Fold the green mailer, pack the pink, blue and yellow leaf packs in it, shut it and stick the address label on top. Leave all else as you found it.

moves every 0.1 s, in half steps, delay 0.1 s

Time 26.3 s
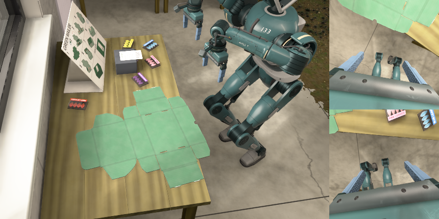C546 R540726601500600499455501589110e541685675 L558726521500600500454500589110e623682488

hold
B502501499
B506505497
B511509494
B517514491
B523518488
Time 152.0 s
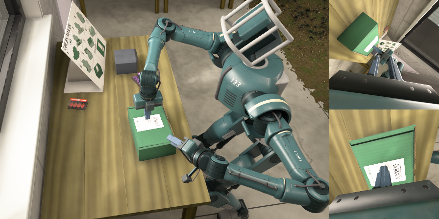C546 R488754482497600499596503526000e504693555 L511728432436528572455411495025e617716371

hold
R500490516498500504510
R503478534498500508511
R506464558496500512500e514466566
R506454576494500516508
R507448584495500518500
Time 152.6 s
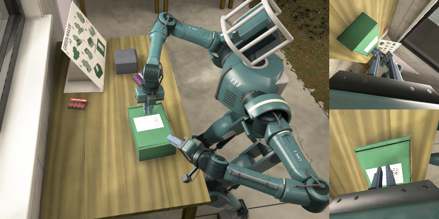C546 R488750489491600498596509526011e505689564 L511728432436528572455411495025e617716371

R507448584497500518507
R509448584496500516500
R506450580496500516504
R506460564496500514500
R503474544498500510500
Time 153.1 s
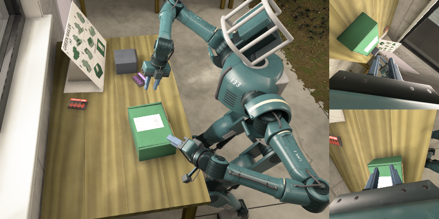C546 R490736511475596493593526525030e514683589 L511728432436528572455411495025e617716371

R501488522
hold
hold
hold
hold
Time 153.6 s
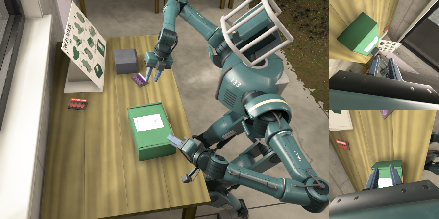C546 R491732517470595492592531525030e518683596 L511728432436528572455411495025e617716371

hold
hold
hold
hold
hold
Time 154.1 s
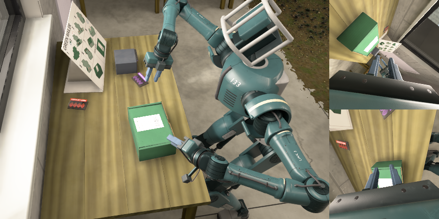C546 R491732517470595492592531525030e518683595 L511728432436528572455411495025e617716371

done
